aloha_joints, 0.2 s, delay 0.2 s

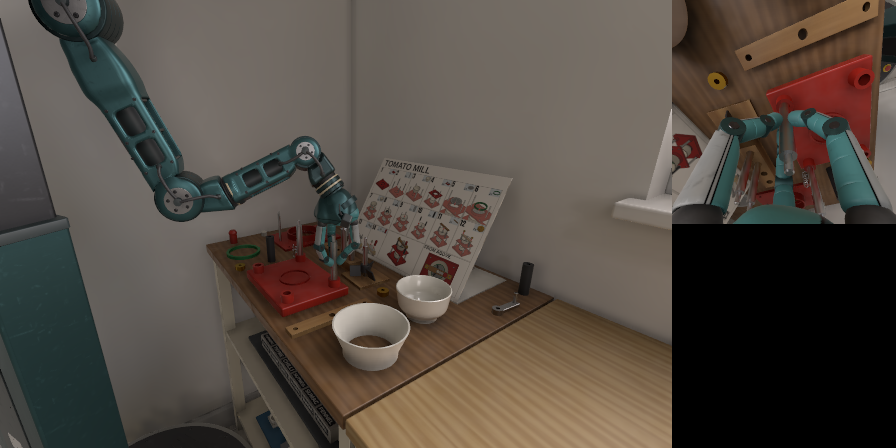R joints 49 13 100 -19 -80 -152, 331 -339 92, -1 3 -100, -18 98 3, 8, tips 0 -11 151, 12 7 151, -11 6 151. Torso joints 722. Base. Camera -310 -681 420, 84 44 -32, 46 -89 -1
[0.856, 0.235, 1.748, -0.329, -1.402, -2.650, 0.06, 0.000, -0.011, 0.151, 0.012, 0.007, 0.151, -0.011, 0.006, 0.151, 0.722, 0.000, 0.000, 0.000]

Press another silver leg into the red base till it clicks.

[0.856, 0.233, 1.740, -0.330, -1.393, -2.646, 0.26, 0.000, 0.020, 0.128, -0.027, -0.016, 0.112, 0.029, -0.015, 0.112, 0.722, 0.000, 0.000, 0.000]
